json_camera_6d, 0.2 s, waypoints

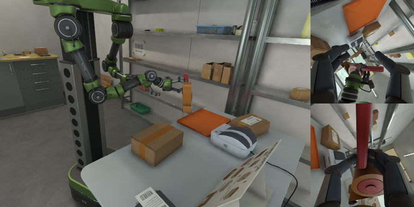R 195 -120 1134, 99 2 -11, -6 -76 -64, 16, tips 0 -17 145, 12 17 146, -12 14 145. L 43 -103 1311, 84 53 -8, 53 -79 30, 60, tips 0 39 145, 12 -38 146, -12 -38 147. Base. Camera 666, 4 -92 -39
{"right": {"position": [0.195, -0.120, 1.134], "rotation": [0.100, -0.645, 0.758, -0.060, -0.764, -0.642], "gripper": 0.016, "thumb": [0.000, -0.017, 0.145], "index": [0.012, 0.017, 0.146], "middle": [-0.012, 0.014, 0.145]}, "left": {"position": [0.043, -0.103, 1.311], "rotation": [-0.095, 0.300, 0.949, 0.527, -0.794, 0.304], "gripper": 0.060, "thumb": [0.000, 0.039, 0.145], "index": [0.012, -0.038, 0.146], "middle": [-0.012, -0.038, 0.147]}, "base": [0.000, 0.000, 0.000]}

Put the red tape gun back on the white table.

{"right": {"position": [0.170, -0.098, 1.096], "rotation": [0.033, -0.334, 0.942, 0.006, -0.943, -0.334], "gripper": 0.001, "thumb": [0.000, 0.015, 0.128], "index": [0.012, -0.009, 0.134], "middle": [-0.012, -0.004, 0.138]}, "left": {"position": [0.043, -0.103, 1.311], "rotation": [-0.096, 0.302, 0.949, 0.527, -0.793, 0.305], "gripper": 0.060, "thumb": [0.000, 0.039, 0.145], "index": [0.012, -0.039, 0.147], "middle": [-0.012, -0.038, 0.147]}, "base": [0.000, 0.000, 0.000]}
